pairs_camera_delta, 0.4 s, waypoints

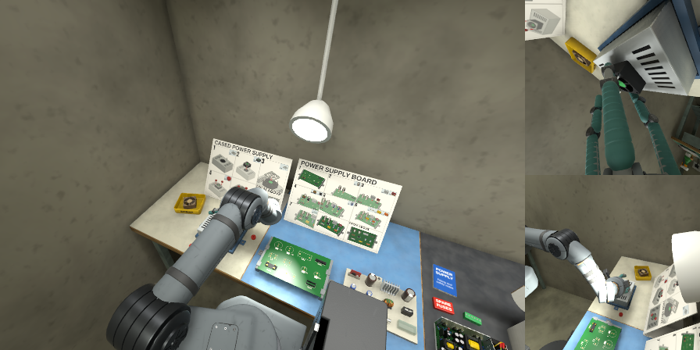R -193 192 997, -73 22 65, 53 78 33, 70. Base. Camera 888, 0 -76 -65

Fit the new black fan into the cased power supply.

position x=+0 y=+1 z=+1 grip=+15 | base forward=+0 left=+0 turn_left=+0.0
